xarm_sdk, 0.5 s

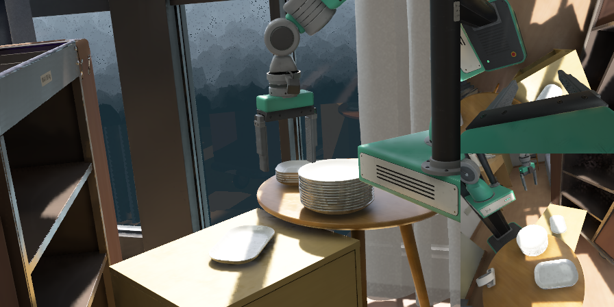R 227 327 852, 1 2 -100, 3 100 2, 100. Camera -928 927 1234, 89 -36 -26, -40 -91 -10
arm.set_servo_cartesian([227.4, 327.2, 851.6, 178.7, 0.5, 178.5])
arm.set_gripper_position(775)

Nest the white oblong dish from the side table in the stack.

arm.set_servo_cartesian([277.4, 292.7, 776.9, 164.4, 4.1, 164.3])
arm.set_gripper_position(258)
